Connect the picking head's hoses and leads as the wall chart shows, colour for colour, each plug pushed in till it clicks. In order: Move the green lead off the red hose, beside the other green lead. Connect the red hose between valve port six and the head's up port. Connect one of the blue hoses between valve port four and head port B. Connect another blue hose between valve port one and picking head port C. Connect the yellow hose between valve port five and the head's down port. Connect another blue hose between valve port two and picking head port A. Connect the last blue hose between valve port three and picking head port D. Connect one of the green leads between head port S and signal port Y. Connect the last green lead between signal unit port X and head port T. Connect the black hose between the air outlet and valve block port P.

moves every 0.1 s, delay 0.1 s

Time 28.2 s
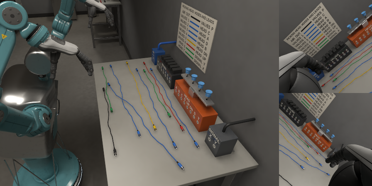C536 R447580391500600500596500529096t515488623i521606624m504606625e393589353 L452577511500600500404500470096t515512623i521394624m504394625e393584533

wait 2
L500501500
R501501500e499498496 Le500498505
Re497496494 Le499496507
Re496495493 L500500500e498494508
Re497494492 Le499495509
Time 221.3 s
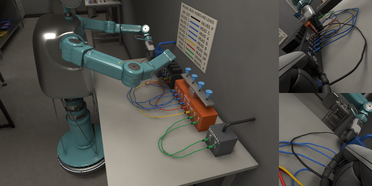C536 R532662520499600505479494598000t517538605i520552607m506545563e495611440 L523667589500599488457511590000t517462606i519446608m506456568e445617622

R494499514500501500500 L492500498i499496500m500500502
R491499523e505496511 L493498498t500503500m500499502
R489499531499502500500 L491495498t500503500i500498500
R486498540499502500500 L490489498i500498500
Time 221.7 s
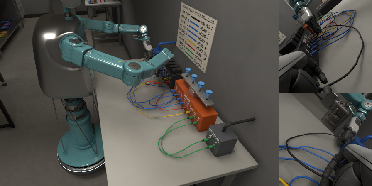C536 R530662525499600505480494598000t517538605i520552607m506545563e496610443 L519667588500599488457511590001t518465606i518441608m507457574e441618626

R485499546499503500500 L489484499
R487501546 L487481509500501500500
R490502542500502500500 L484482522501502500500t500501500i500499500
R493502533500502499500e503498526 L482487535501503500500
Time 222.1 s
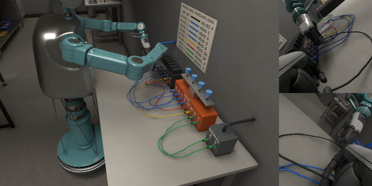C536 R524662543499600504483496599000t517538605i520552607m506545563e499610455 L514661589500599488457510590004t518467606i518439608m506456574e437617631

R496503524500502499500e502497520 L480494543502504499500t500502500i500499500
R499503516 L479500548502505499500
R500503512500501500500 L480502548502505500500i500499500
R500503510 L482504549502504500500
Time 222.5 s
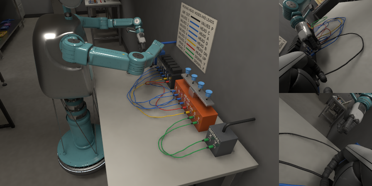C536 R522663554499600503486496599000t517538605i520552607m506545563e499610464 L506657606501600491462509592006t518468606i518438608m506456574e429615638

R501504509 L484506548502504499500e490493509
R502505509 L488508545502504499500
R503505508 L494510540502504499500t500501500
R504505507500501500500 L500513532
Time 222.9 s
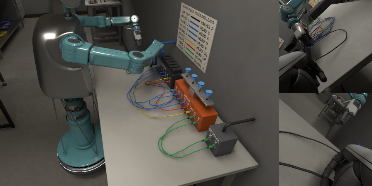C536 R522664558499600503486497599000t517538605i520552607m506545563e499610469 L499660626502600493468507594007t518469606i518437608m506456574e425612642

R505505505 L506514525501502500500
R505504504 L509513516
R505504502 L510511508
R503502501 L507507503
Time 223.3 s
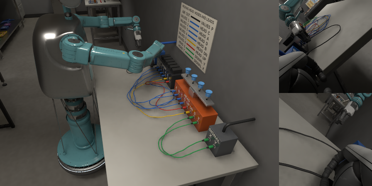C536 R524666560499600503487497599000t517538605i520552607m506545563e498612472 L500665637502600494471507596008t518469606i518437608m506456574e432612637

hold
L500500501501500500500
hold
hold
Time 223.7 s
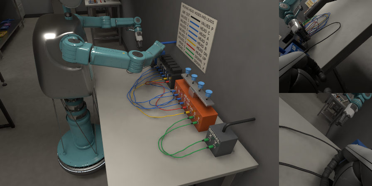C536 R525667561499600503487497599000t517538605i520552607m506545563e498612473 L502667638502600494471506596008t518469606i518437608m506456574e436612634

hold
hold
hold
R499500500
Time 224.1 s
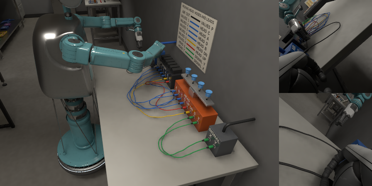C536 R525667561499600503487497599000t517538605i520552607m506545563e498612473 L502667638502600495471506596008t518469606i518437608m506456574e435612634

hold
hold
hold
R502500500498503499500
R503500501496505499500
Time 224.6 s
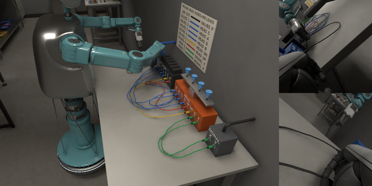C536 R525667561499600503487497599000t517538605i520552607m506545563e498612473 L502667638502600495471506596008t518469606i518437608m506456574e435612634

R504499502
R504500501
R504500501
R504500501
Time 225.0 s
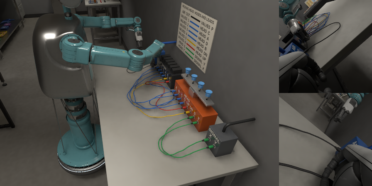C536 R526667561500600500491500600000t517538605i520552607m506545563e498611475 L502667638502600495471506596008t518469606i518437608m506456574e435612635

R504500501
R504500501
R503500500
hold
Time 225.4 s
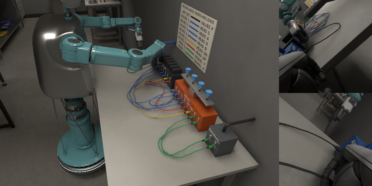C536 R528667561500600500491500600000t517538605i520552607m506545563e498611476 L502667638502600495471506596008t518469606i518437608m506456574e435612635

hold
R504500501
R507500501
R509499502
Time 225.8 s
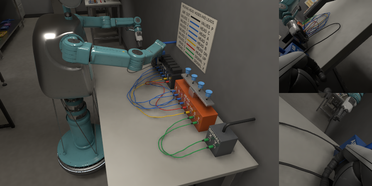C536 R528667561500600500491500600000t517538605i520552607m506545563e498611477 L502667638502600495471506596008t518469606i518437608m506456574e435612635

R510499501500501499500 L501501500
R511499501
R511499501
hold
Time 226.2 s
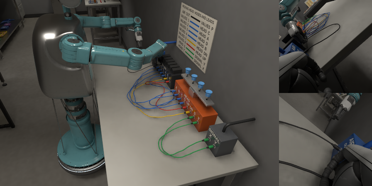C536 R530667562500600500492500600000t518538605i520552608m506545563e498611479 L502667638502600495471506596008t518469606i518437608m506456574e436612634

hold
hold
R504499500
R500500499t501512494
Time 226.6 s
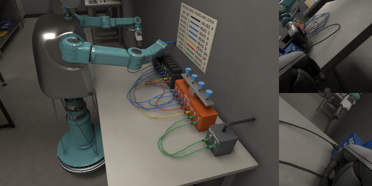C536 R530667562500600500491500600000t519538605i520552608m506545563e497611479 L502667638502600495471506596008t518469606i518437608m506456574e436612634

R498500499t500509496i501492495m500500502
R498500499t500504499i500499498m500499507
R494500499t500500501i499504500m500499508
R490500498t500499501i498505500m500500506 L499499500t500503501i499497500
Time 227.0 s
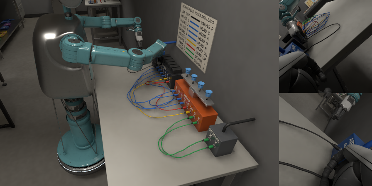C536 R530667562501600500492500600000t517538606i520553608m506544567e498611478 L502667638502600495471506596008t518469606i518437608m506456574e436612634

R489500498t501497501i499505500m500500505 L496494498500499500500
R491499498i499504500m500500502 L491489496501497500500
R490496498t500497500m500500502e502494492 L485482493501495500500t499505500i499494500
R490492497t500497500i500502500m500500501 L480477491501493500500t500502500i500497500
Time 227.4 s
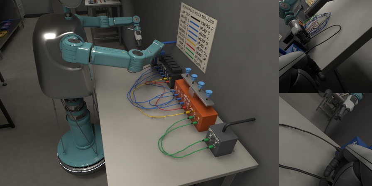C536 R525667561501600500492500600001t518536606i518559608m507544573e498611474 L500664637502600496468504595012t518472607i517434608m506456574e431612638

R490486497i500502500 L475470488501491501500t499507500i499493500
R490481494t500497500i500502500 L472467486501491501500t500502500i500498500
R489476483500501500500t500494501i499505500 L474469487501492501500t499507500i499493500
R488474470500503501500t500497500i500503500 L478474489500493500500t500502500i500498500
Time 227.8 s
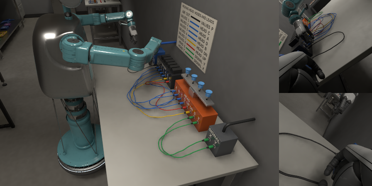C536 R521660559501600500492500600005t518532606i518561608m507544574e499607470 L489651632501600499457502590020t517478607i517428608m506456574e413610648

R488475461500504501500t499494501i499507500 L484480491500494500500t499507501i499493500
R487477457500504501500t500498500i500502500e497484452 L488484493500495501500t500502500i500498500e485490505
R487478455500505501500t499493500i499507500 L490487495500497501500t499507504i499494504e490491504
R487479454500505501500t500498499i500502500 L491489496500497500500t499503503i500498501e491494503
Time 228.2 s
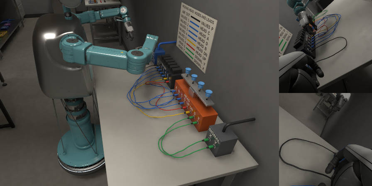C536 R516650543501600500498500600013t517527607i518567608m507544574e500601452 L483643628501600500450501586028t517483607i516423608m506456574e404606652

R487481455500504501500t499493500i499507500 L492491496500497500500t498506507i499494507e490494503
R488482457499504501500t499498500i499502500 L493492497t499504504i499497504e492495502
R489485462499504501500t498493500i499507499 L494493498500498500500t500506508i500492512
R491486466500504500500t500498500i500502500 L495494498i500498503
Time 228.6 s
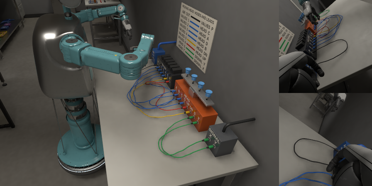C536 R511642524501600500505500600021t516522607i517573608m507544574e494596433 L479640627501600500447501585038t515489614i515417615m506456574e400603653

R492489471500503501500t499493502i499507502 L496495498500499501500t500505507i500496507
R494491477500502501500t500490510i499510511 L497496498500499501500t500503505i500498503
R497495487t499487515i499511515
R499498495t500490513
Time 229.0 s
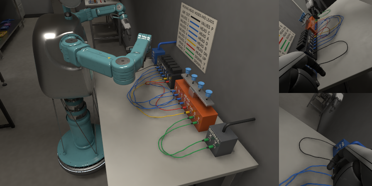C536 R508638513500600501509499600036t516512613i515583615m507544574e487594421 L478638626500600500445500583047t515495622i515411623m506456574e398602653

R500499500499500500500i500504506
Lt500501500
R500500500t500499501
hold
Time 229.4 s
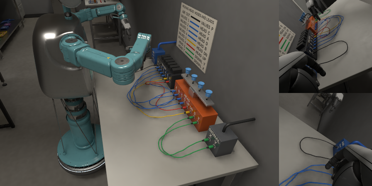C536 R508637513500600500509500600046t516505623i515589624m507544574e487594420 L478638626500600500445500583047t515495623i515411624m506456574e398602653

hold
hold
hold
hold
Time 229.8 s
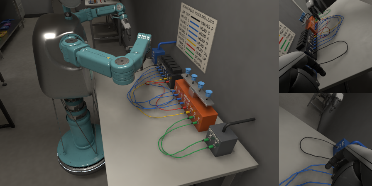C536 R508637513500600500509500600047t515504624i515589624m507544574e487594420 L478638626500600500445500583047t515496623i515411624m506456574e398602653

hold
hold
hold
hold
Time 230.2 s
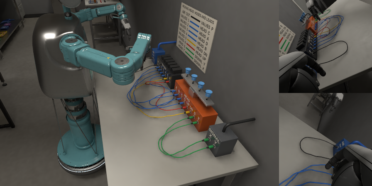C536 R508637513500600500509500600047t515504624i515589624m507544574e487594420 L478638626500600500445500584047t515496623i515411624m506456574e398602653

done
